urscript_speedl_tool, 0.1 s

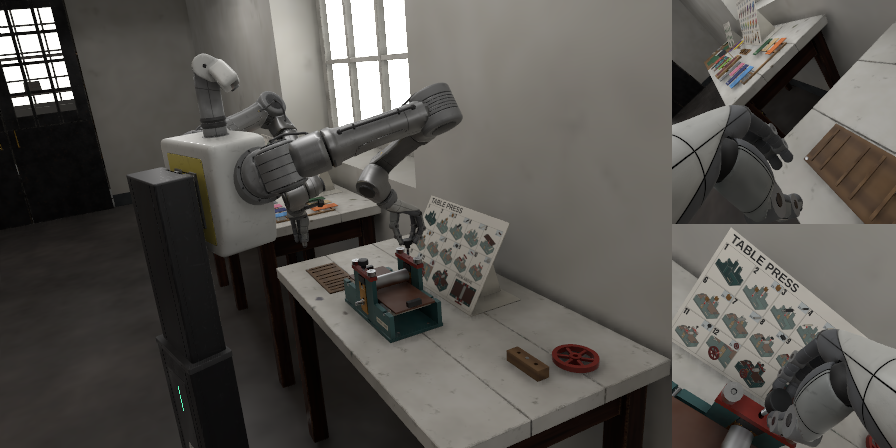R 158 565 1532, 1 100 0, 92 -1 39, 23, tips 15 30 134, 25 70 136, 7 70 135, -11 65 131. L -183 632 1804, 0 100 0, 13 0 -99, 38, tips 14 -24 134, 25 -78 136, 6 -78 136, -11 -78 131. Base. Camera 794, -3 31 95, 99 11 0

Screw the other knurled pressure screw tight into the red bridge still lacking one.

speedl(in_tool([-0.005, 0.001, 0.032, -0.10, -0.03, 0.00]), a=5) # right
rq_move(234) # right
set_thumb([0.000, 0.000, 0.000]) # right
set_index([0.000, 0.000, 0.000]) # right
set_middle([0.000, 0.000, 0.000]) # right
set_ring([0.000, 0.000, 0.000]) # right
speedl(in_tool([0.000, 0.000, 0.000, 0.00, 0.00, 0.00]), a=5) # left
rq_move(162) # left
set_thumb([0.000, 0.000, 0.000]) # left
set_index([0.000, 0.000, 0.000]) # left
set_middle([0.000, 0.000, 0.000]) # left
set_ring([0.000, 0.000, 0.000]) # left
set_base([0.000, 0.000, 0.00])
